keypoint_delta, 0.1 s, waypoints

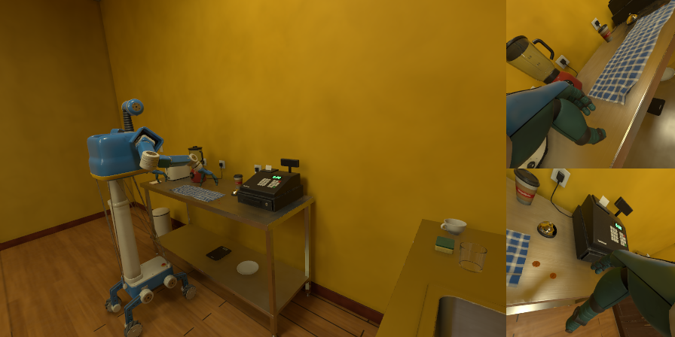R -358 483 1687, 0 100 0, 98 0 18, 96, tips 15 -12 123, 21 105 124, 4 106 125. L -910 577 2211, 16 99 7, -91 17 -39, 40, tips 15 -19 125, 21 -74 125, 4 -74 126. Base. Camera 656, -1 22 98, 100 6 0

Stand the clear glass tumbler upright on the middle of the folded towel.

R498500502500500499500500501t500500500i500500500m500500500 L497500502506499502498501498t500501500i500499500m500500500 B499496500
